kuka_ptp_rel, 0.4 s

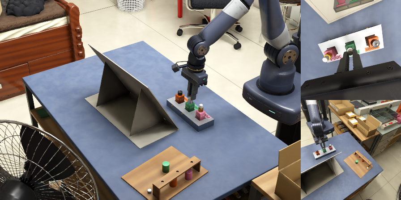R joints 18 28 102 2 45 -14, 442 -121 98, 8 -1 -100, -9 -100 0, 13. Torso joints 432. Base. Camera 1507 997 1150, -50 -65 -57, -79 61 -1

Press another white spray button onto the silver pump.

PTP_REL {A1 -0.06, A2 0.36, A3 -0.05, A4 -0.17, A5 -0.29, A6 0.22}
GRIP(28.5)
